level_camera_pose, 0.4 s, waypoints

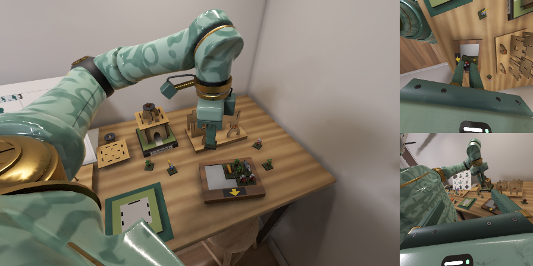R 291 185 47, -86 7 51, 51 12 85, 110. L 27 305 306, 2 100 0, 14 -1 99, 14. Base. Head 41 44. Camera 1382, 0 69 72, 100 0 0
R573546262414507551551512585110 L507576327502600500514499599014 B500500500 E500500

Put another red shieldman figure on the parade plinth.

R573546262414507551551511585110 L511606323502600501483499599012
